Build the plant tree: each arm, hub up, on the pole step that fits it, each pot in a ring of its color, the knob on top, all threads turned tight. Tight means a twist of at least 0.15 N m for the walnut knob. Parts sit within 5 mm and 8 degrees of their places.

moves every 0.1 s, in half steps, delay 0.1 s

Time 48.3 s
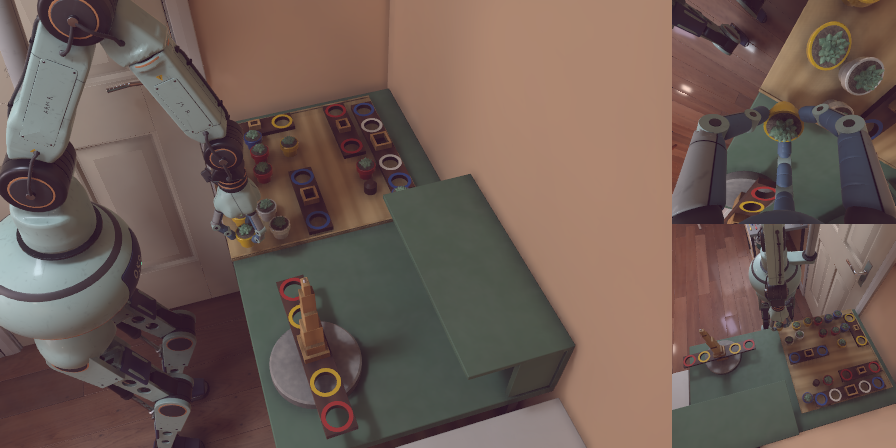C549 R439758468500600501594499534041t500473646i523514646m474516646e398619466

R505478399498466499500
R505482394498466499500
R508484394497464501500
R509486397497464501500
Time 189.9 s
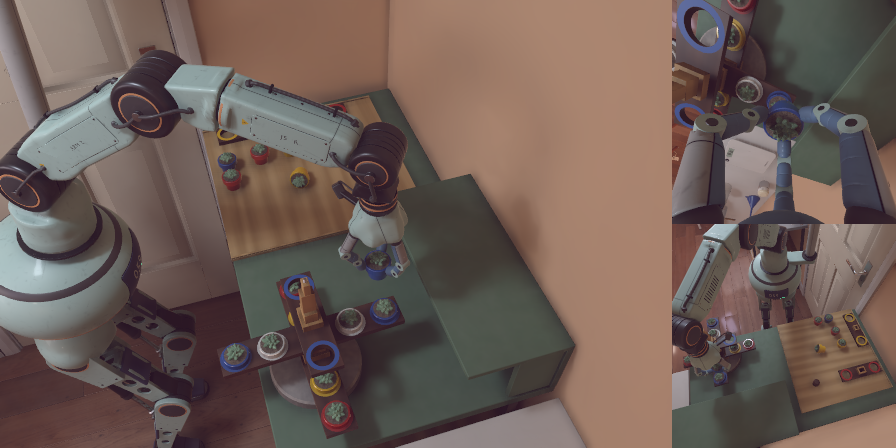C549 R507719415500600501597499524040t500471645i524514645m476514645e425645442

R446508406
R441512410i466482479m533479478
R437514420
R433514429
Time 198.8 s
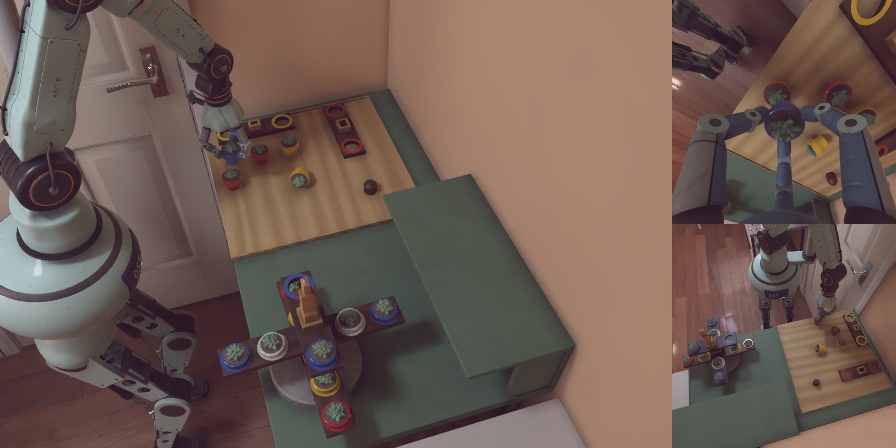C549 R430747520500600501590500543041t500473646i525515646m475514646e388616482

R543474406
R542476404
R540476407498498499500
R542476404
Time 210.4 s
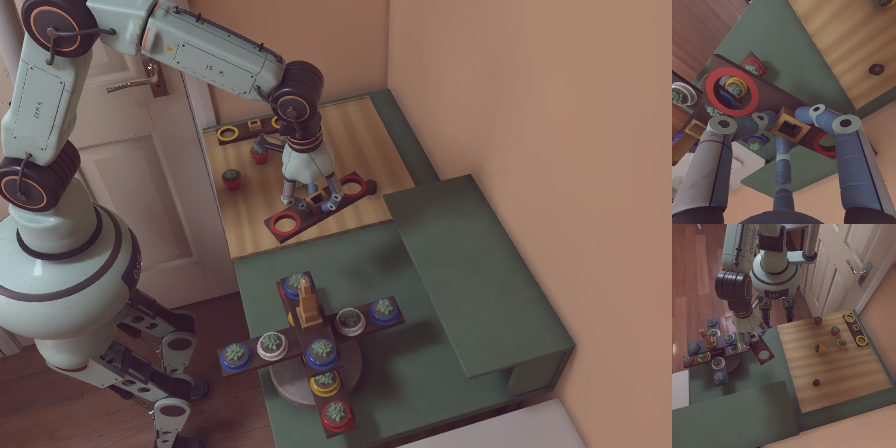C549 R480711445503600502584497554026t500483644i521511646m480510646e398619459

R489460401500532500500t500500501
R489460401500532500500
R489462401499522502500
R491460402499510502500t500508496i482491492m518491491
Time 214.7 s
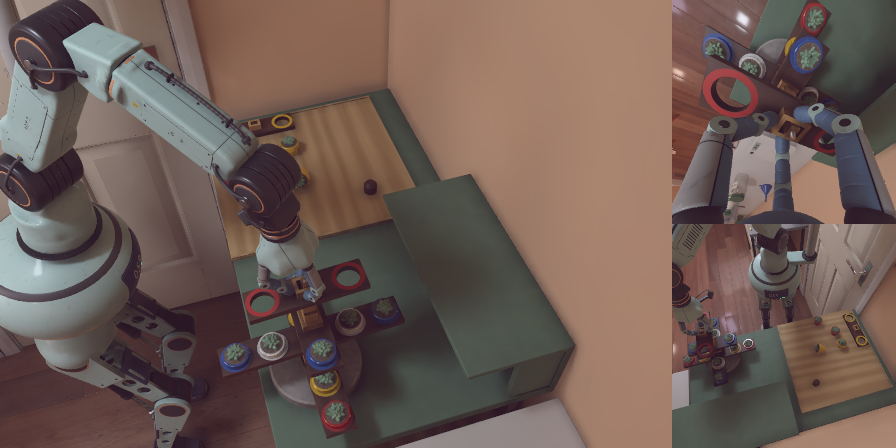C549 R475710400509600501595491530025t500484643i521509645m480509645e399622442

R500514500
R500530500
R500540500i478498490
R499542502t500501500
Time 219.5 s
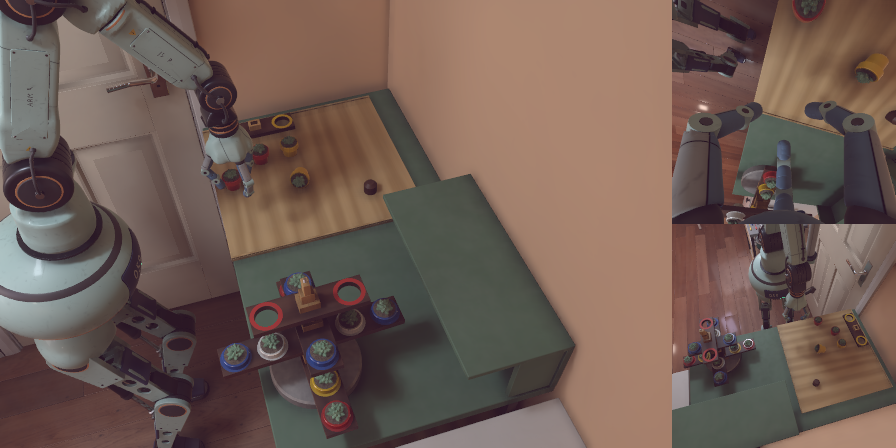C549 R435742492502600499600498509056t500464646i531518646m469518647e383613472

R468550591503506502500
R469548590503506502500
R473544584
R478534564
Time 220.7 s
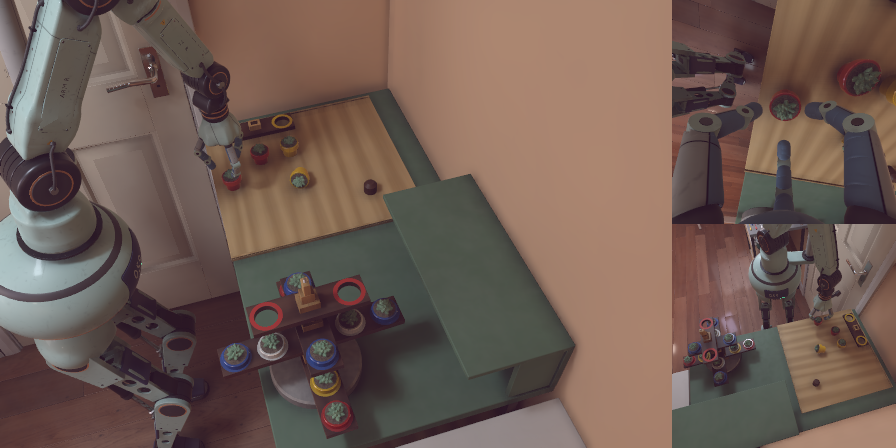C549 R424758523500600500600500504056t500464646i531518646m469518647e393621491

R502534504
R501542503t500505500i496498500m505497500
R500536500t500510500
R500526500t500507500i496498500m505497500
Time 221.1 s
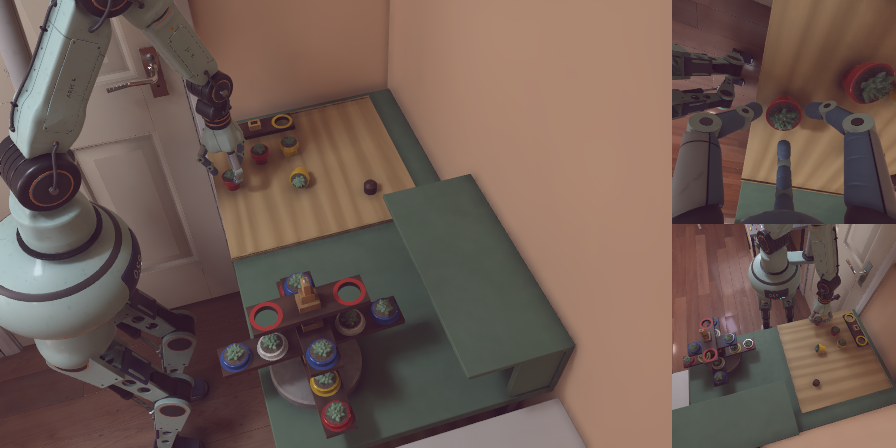C549 R425766523500600500600500504051t500466646i529517646m471517647e399626496

R500514500t500505500i496498500m505497500
Rt500499500i496498500m501500500
Rt500511496i487493495m514492494
Rt500522491i475486487m526485486
R500498500t500527487i469482481m532482480
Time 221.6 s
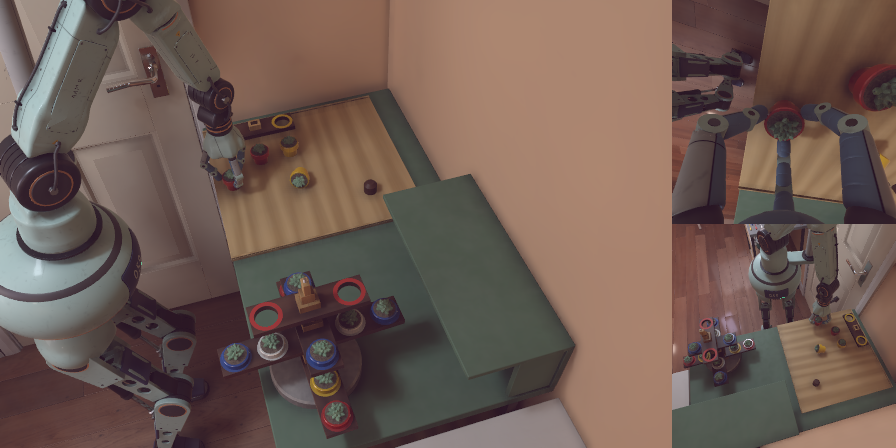C549 R425769523500600500600500504043t500471646i526515647m474515647e400627496

R501484498t500525488i471483483m531483482
R503470495t500523489i472483484m530483483
R511460479
R521454459t500522490
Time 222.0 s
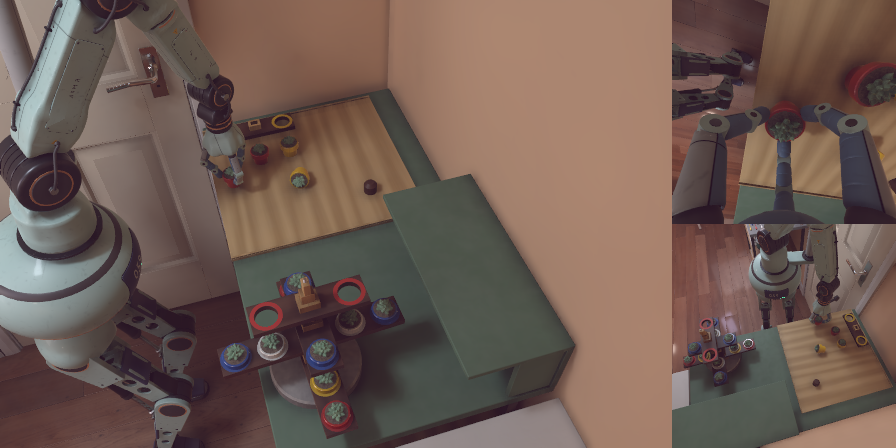C549 R425766523500600500600500504040t500474646i525515646m475514646e398625494

R534450439
R543452425
R547454418500502500500i472484485m529483484
R548456417498506499500
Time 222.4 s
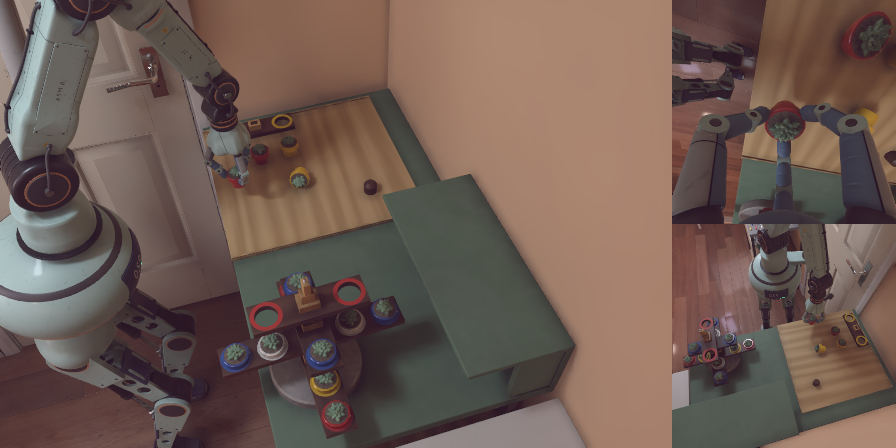C549 R432755511500600501600500504040t500473646i525515646m475514646e394619483

R548458417497506501500
R548460417497506501500i473484485
R551460416498506499500
R549462415498506499500
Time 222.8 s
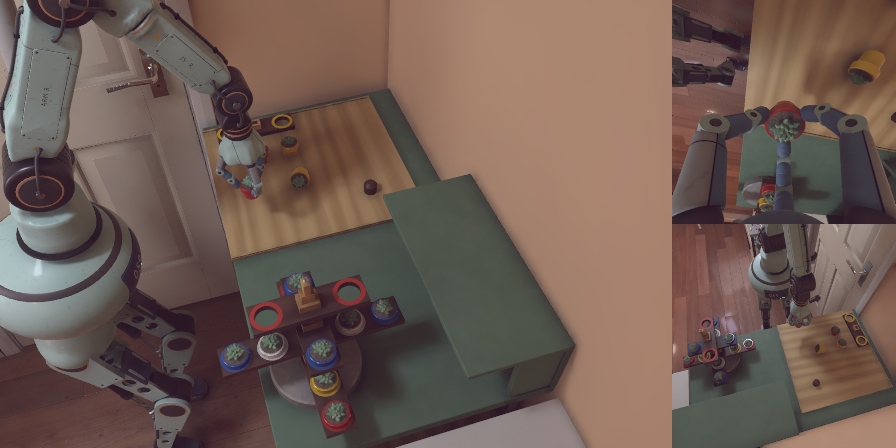C549 R442746493500600501600500500040t500473646i525515646m475514646e391616473

R549462415497506501500
R551462416497506501500
R552464414498506499500
R552464414498506499500
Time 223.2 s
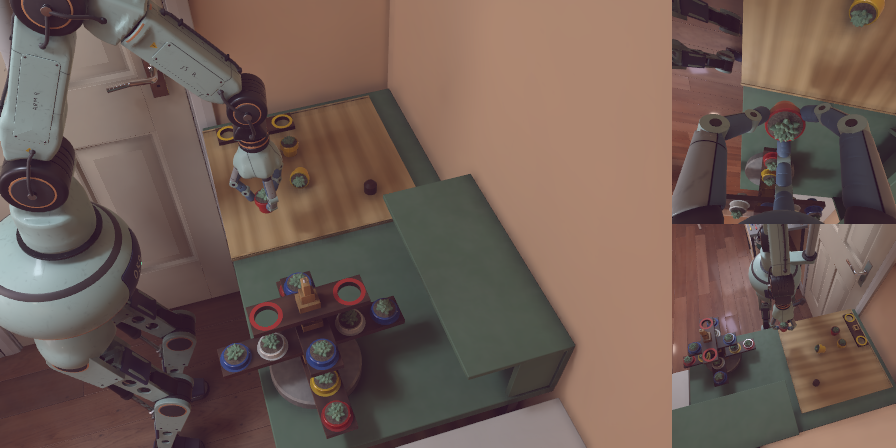C549 R453737474500600501600500496040t500473646i525515646m475514646e390615467

R549464415
R550466418497504501500
R552464414498506499500
R551466416498506499500
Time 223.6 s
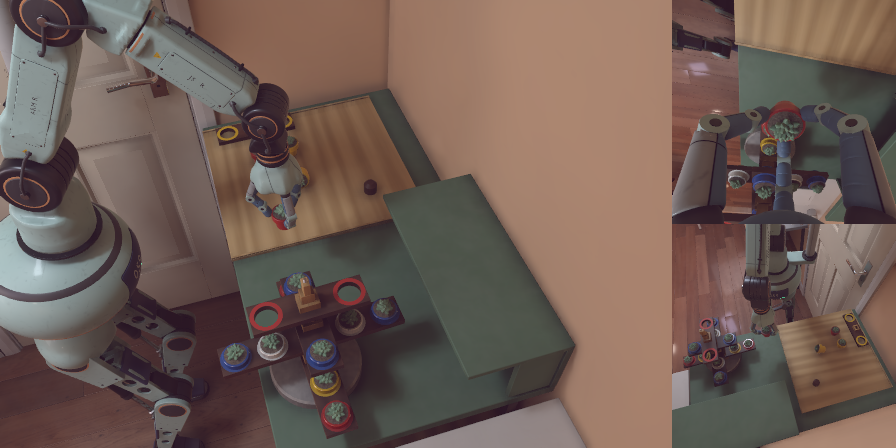C549 R466728454500600501600500491040t500473646i525515646m475514646e395617460

R551464416498506499500
R551466416498506499500
R552466414498506499500
R552466414500506500500
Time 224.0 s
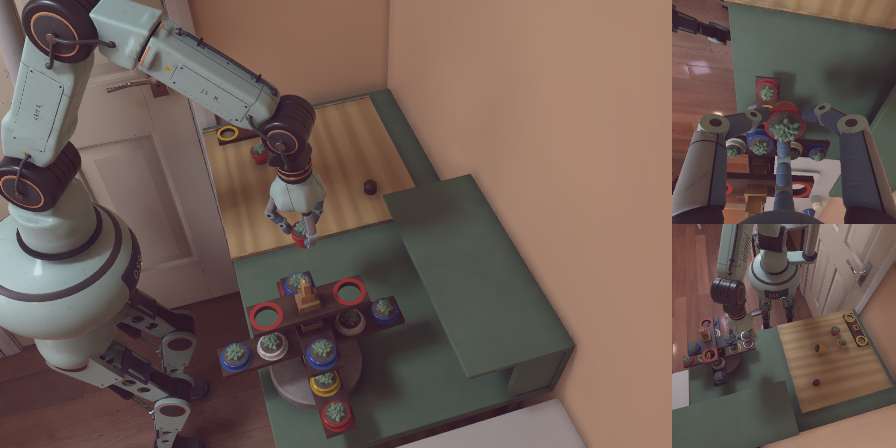C549 R475721438500600501599500487040t500473646i525515646m475514646e400620456

R551466416500506500500
R551468416498506499500
R549472420498506499500
R544478426498504499500
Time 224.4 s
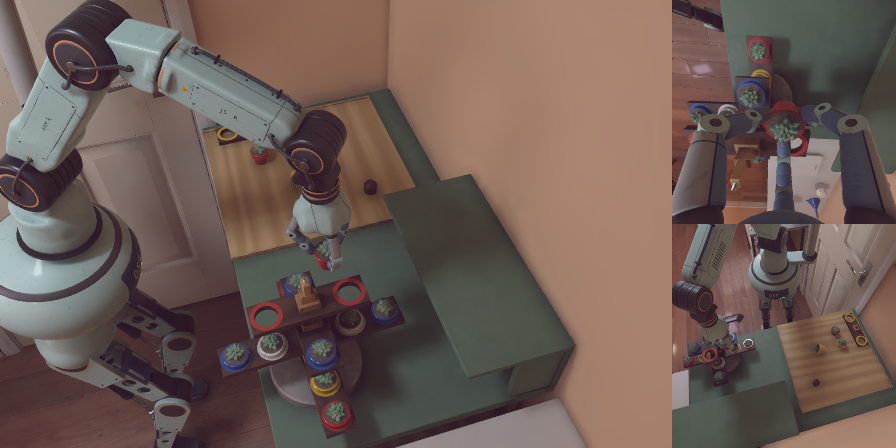C549 R487714419500600501599500483040t500473646i525515646m475514646e408627447

R534488443498504499500
R522498465
R510500485
R503500495
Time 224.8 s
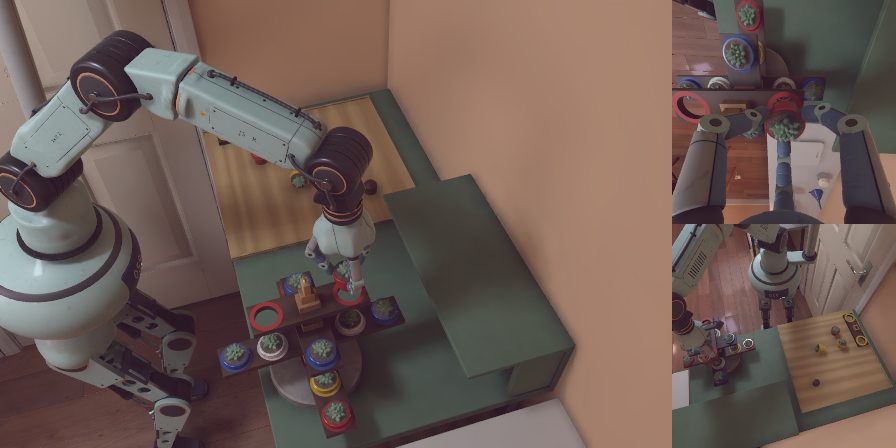C549 R494711406500600500598500480040t500473646i525515646m475514646e416635440

hold
hold
hold
R500510500
R500524500
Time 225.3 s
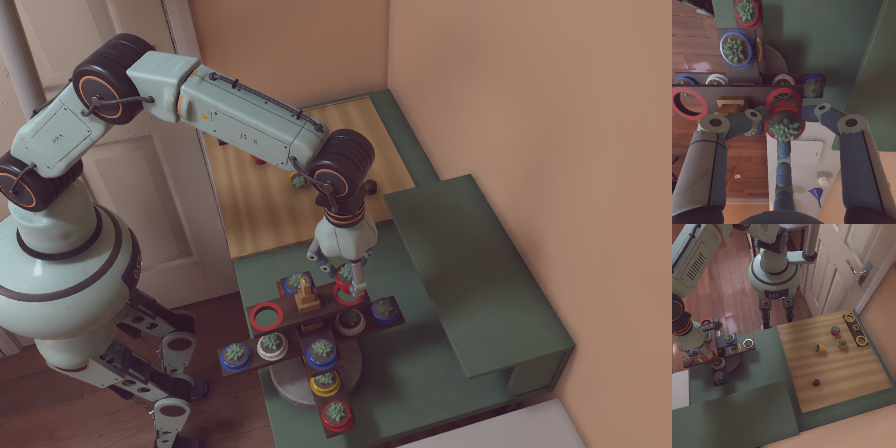C549 R495711406500600500598500480040t500473646i525515646m475514646e416635440

R498536499
R498540499t500517493i479487489m522488489
R500534500t500506498i492495497m508496497
R500524500t500499500i501500500m499500500
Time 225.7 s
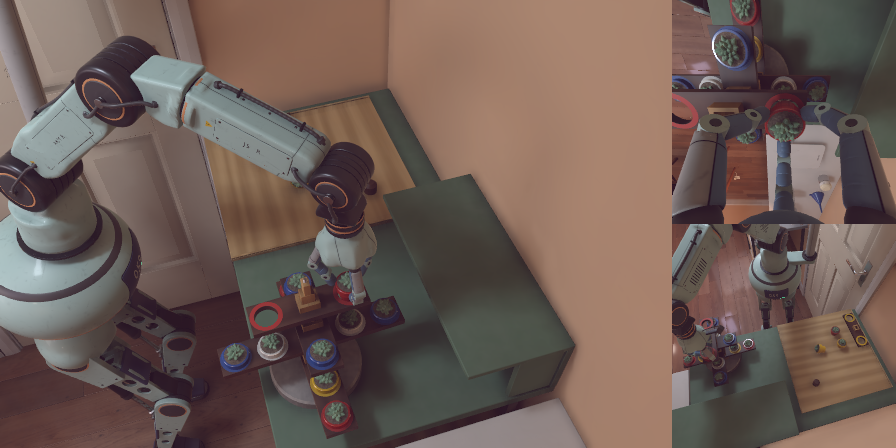C549 R494718406500600500598500480041t500473646i525515646m475514646e417636440

R500514500t500497500i502501500m497501500
R500504500t500495500i504502500m496502500
Rt500493500i505503500m495503500
Ri504502500m497502500
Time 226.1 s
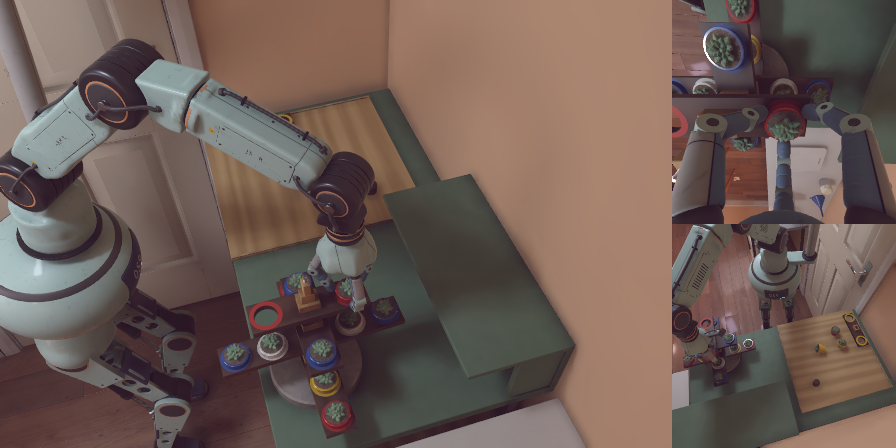C549 R495721406500600500598500480047t500470646i528516646m472516646e417637440

R500496500i502501500
R500482500
R499464502
R494452513
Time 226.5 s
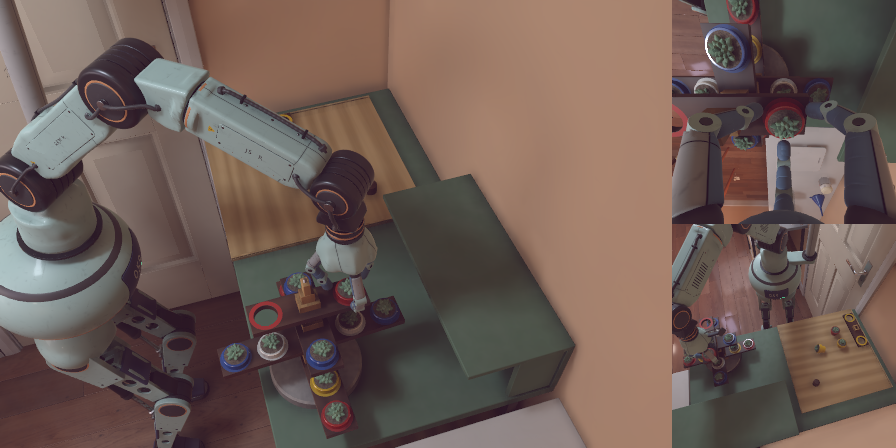C549 R495720406500600500598500480056t500464646i531518646m469518646e417637440

R489452529
R481468556
R470490581499498502500
R464508594
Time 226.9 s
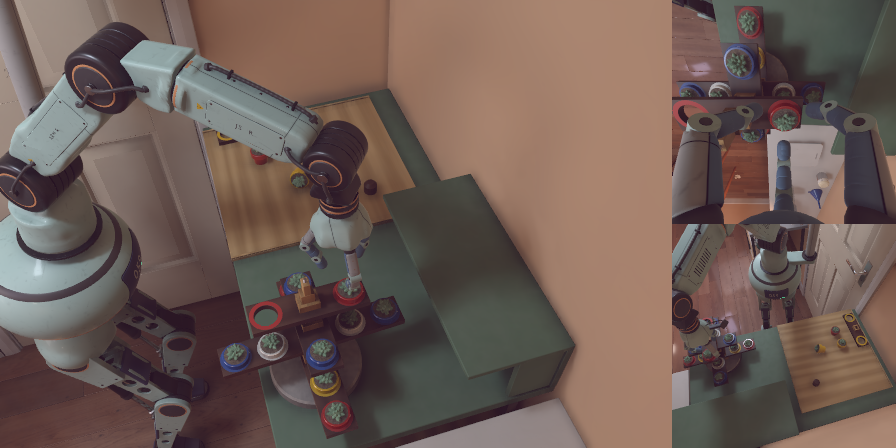C549 R492711413501600500598499480056t500464646i531518646m469518646e412631444

R465520596502498501500
R464528598
R466532595502498501500
R465534596
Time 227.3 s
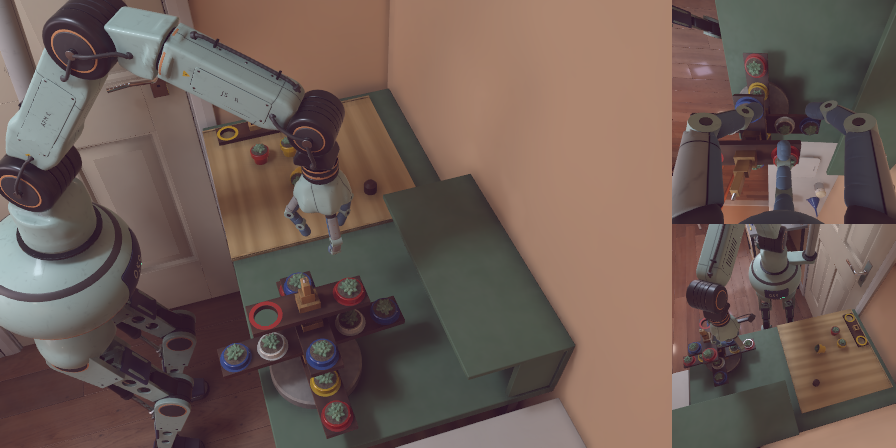C549 R484714433500600500598500482056t500464646i531518646m469518646e405623454

R464536594
R466538592502498501500
R464540594
R467540593
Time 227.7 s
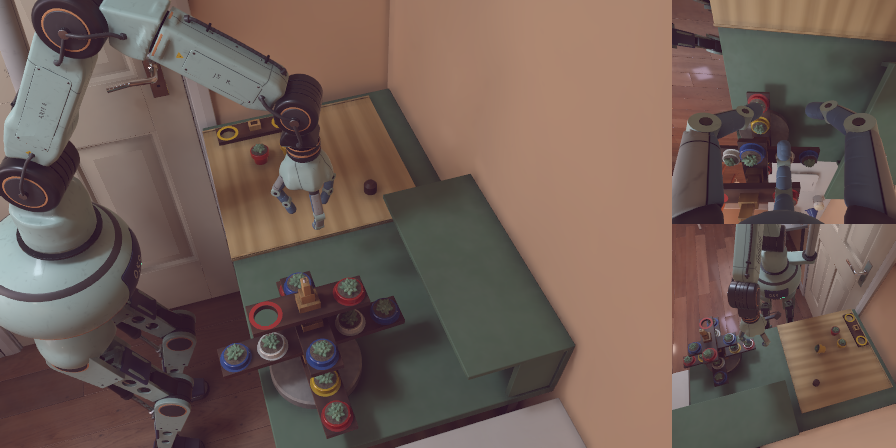C549 R476724456500600500599500483056t500464646i531518646m469518646e399619462

R464540594501498498500
R464542594
R464542594502498501500
R467540590
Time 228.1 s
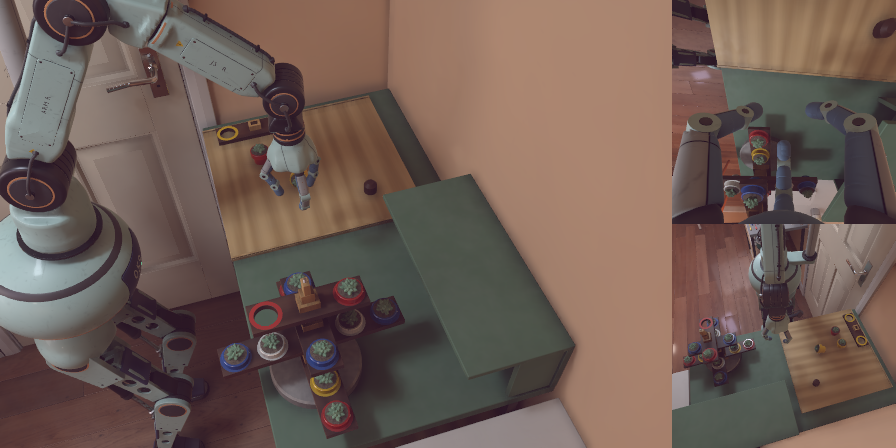C549 R469732474501600499599499484056t500464646i531518646m469518646e398619468

R467540590502498501500
R464540594
R466538592503498499500
R463538592
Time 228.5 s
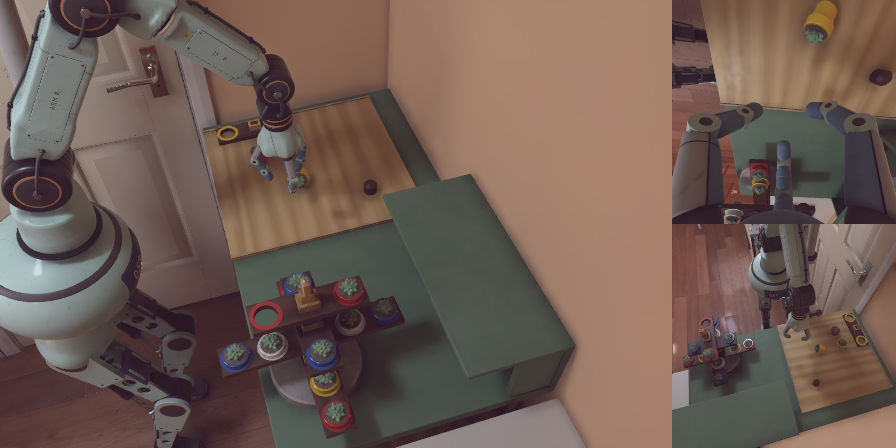C549 R461741494500600499599500485056t500464646i531518646m469518646e399620475

R464536591502498501500
R463536592
R464534594502498501500
R462532594
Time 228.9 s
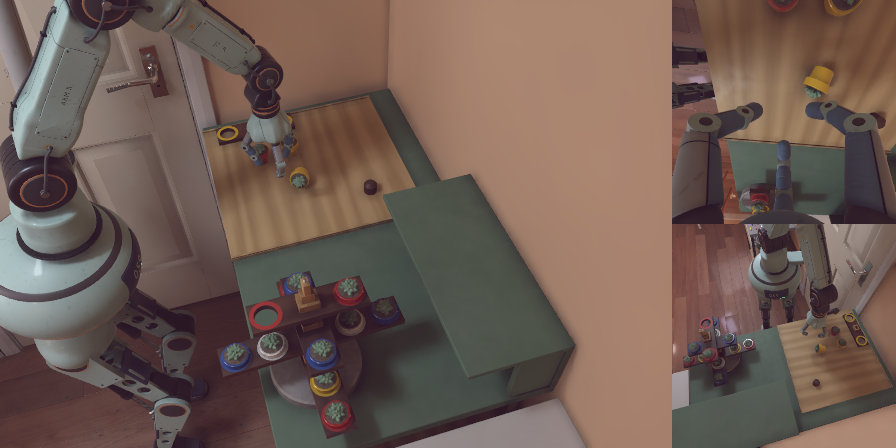C549 R453749514500600499599500487056t500464646i531518646m469518646e401624485

R462530594503498499500
R463528592
R465524585
R474516564
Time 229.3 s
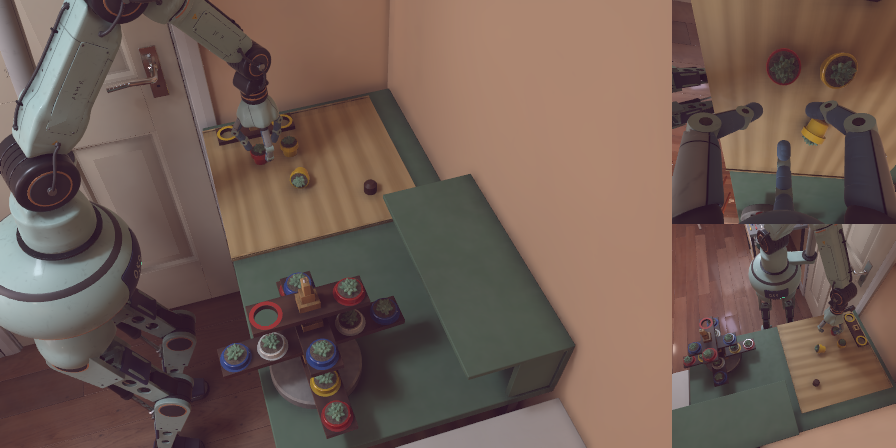C549 R445756535500600500599500488056t500464646i531518646m469518646e401628496

R482510543
R492506521
R497502505
hold
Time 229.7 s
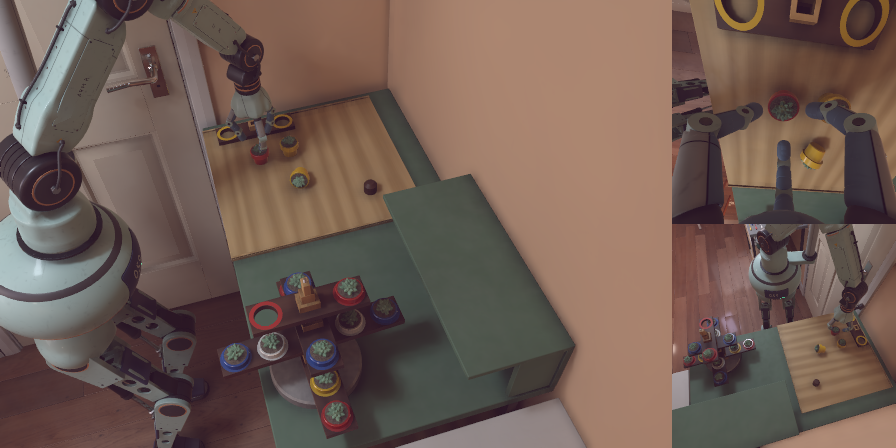C549 R440758545500600500599500488056t500464646i531518646m469518646e401631502

hold
hold
R500510500
R500524500
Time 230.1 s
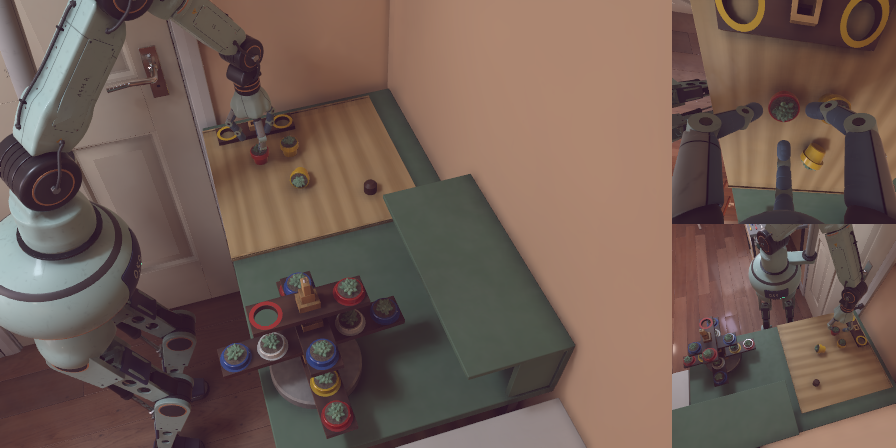C549 R440758545500600501599500488056t500464646i531518646m469518646e401631502

R502536501
R500542500t500505500i496497500m505497500
R500534500t500502500i497498500m503498500
R500526500t500512497i484491495m516491495
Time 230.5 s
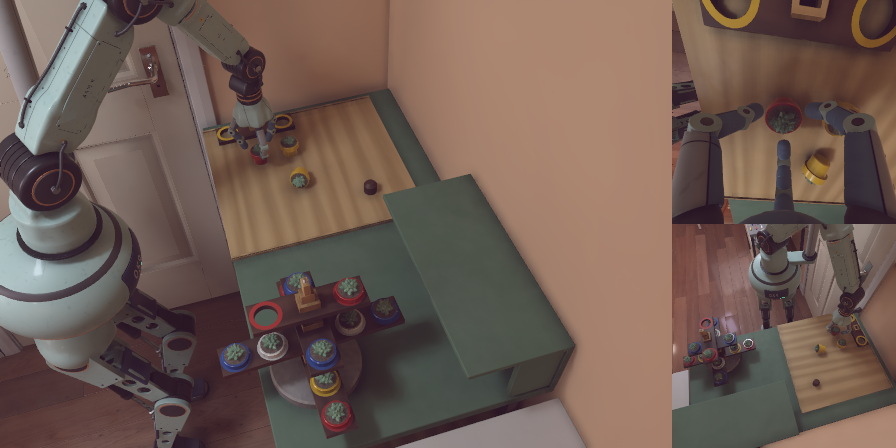C549 R440766545500600500599500488052t500467646i530517646m471517646e404635505

R500514500t500504500i496498500m504498500
Rt500498501i501501501m498501501
Rt500509497i487493495m513492495
Rt500522491i472484485m528484485
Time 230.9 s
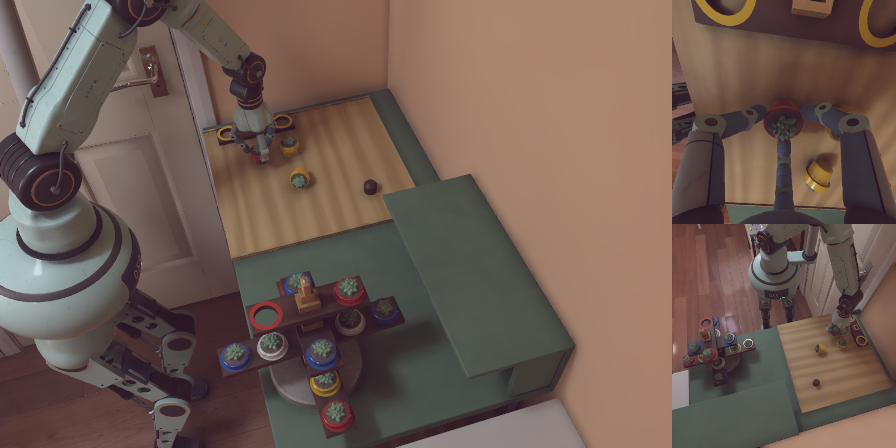C549 R440769545500600501599500488046t500469646i526515646m474515646e405637506

R500498500t500530485i464479476m536479475
R500482500500498500500i466480477m535480476
R500464493500494500500i466481478
R502446471500482500500
